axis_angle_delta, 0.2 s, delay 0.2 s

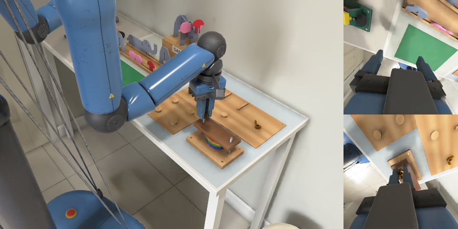R 367 -308 103, 0 0 -100, 86 -50 0, 15. L 506 308 140, 0 0 -100, 0 -100 0, 94. Base. Camera -284 -645 709, 62 44 -65, 59 -81 1

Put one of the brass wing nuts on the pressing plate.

right position: -0.1 0.0 -1.1; rotation: 0.86 -0.45 -0.23 0.1; gripper: 1.3
left position: 0.0 0.0 0.0
base: 0.0 0.0 0.0
